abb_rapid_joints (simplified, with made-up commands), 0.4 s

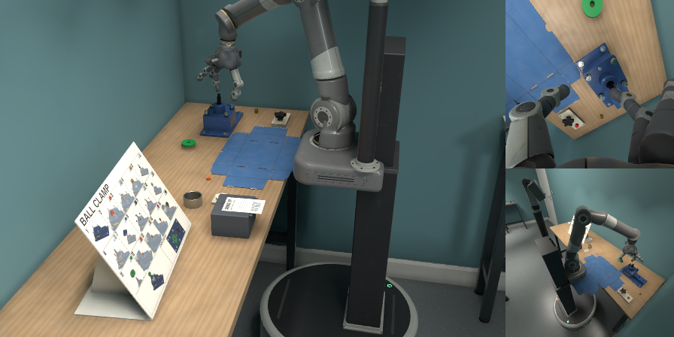R joints 26 11 -5 107 -17 66 -14, 497 -259 183, 9 -6 -99, 82 -57 11, 72, tips 0 -49 176, 30 124 157, 0 46 177, -30 125 157. Torso joints 667. Base. Camera -110 1823 953, 21 -87 -45, -97 -23 -1
MoveAbsJ [25.6,10.8,-5.3,106.8,-17.3,65.9,-14.2], v10, fine, tool0;
g_MoveTo 71.6;
Set_thumb [0.0,-48.9,175.7];
Set_index [30.3,124.2,157.3];
Set_middle [0.0,46.0,177.1];
Set_ring [-30.3,124.6,156.9];
Set_torso [667.0];
Set_base [0.0,0.0,0.0];

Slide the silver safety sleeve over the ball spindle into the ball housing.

MoveAbsJ [18.6,6.4,-1.6,114.8,-18.1,63.4,-3.9], v300, fine, tool0;
g_MoveTo 70.7;
Set_thumb [0.0,-48.4,175.0];
Set_index [30.3,123.9,157.6];
Set_middle [0.0,45.7,177.3];
Set_ring [-30.3,124.3,156.9];
Set_base [0.1,0.0,0.0];
